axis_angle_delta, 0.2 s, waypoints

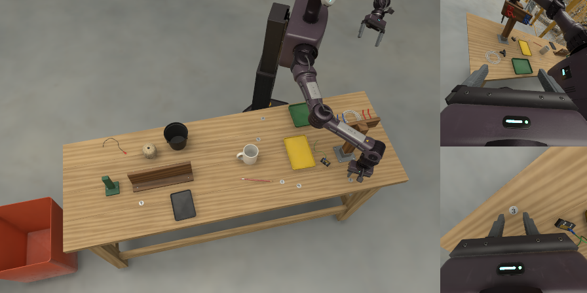R 482 -578 54, 0 0 -100, -100 3 0, 40. L 386 99 334, -7 -88 -47, -90 -15 42, 110. Base. Camera 31 -1468 1729, -14 45 -88, 96 29 0

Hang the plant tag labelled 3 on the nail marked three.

right position: 0.0 0.1 -1.2; gripper: 3.6
left position: 0.0 0.0 0.0; rotation: -0.60 -0.79 0.12 0.1
base: 0.0 0.0 0.0
